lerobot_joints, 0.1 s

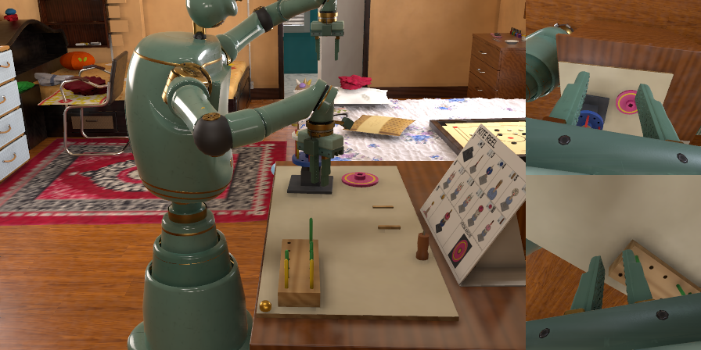R joints 74 72 -61 115 128 -122 34, 421 -367 188, 0 0 -100, 75 -66 0, 22. L joints 131 59 -100 96 160 -135 -8, 462 344 375, 1 0 -100, 99 -11 1, 52. Torso joints 312. Base. Camera 382 -1775 730, -7 93 -35, 100 6 -3
{"right_j1.pos": 73.9, "right_j2.pos": 72.2, "right_j3.pos": -60.9, "right_j4.pos": 115.3, "right_j5.pos": 127.9, "right_j6.pos": -122.0, "right_j7.pos": 34.0, "right_grip.pos": 20, "left_j1.pos": 131.4, "left_j2.pos": 58.6, "left_j3.pos": -99.8, "left_j4.pos": 95.6, "left_j5.pos": 159.9, "left_j6.pos": -135.3, "left_j7.pos": -7.6, "left_grip.pos": 47, "t1.pos": 312.4, "forward.pos": 0.0, "left.pos": 0.0, "turn_left.pos": 0.0}

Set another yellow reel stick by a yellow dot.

{"right_j1.pos": 70.3, "right_j2.pos": 78.0, "right_j3.pos": -58.9, "right_j4.pos": 111.0, "right_j5.pos": 125.5, "right_j6.pos": -117.7, "right_j7.pos": 25.3, "right_grip.pos": 20, "left_j1.pos": 131.4, "left_j2.pos": 58.6, "left_j3.pos": -99.8, "left_j4.pos": 95.6, "left_j5.pos": 159.8, "left_j6.pos": -135.4, "left_j7.pos": -7.6, "left_grip.pos": 47, "t1.pos": 312.4, "forward.pos": 0.0, "left.pos": 0.0, "turn_left.pos": 0.0}
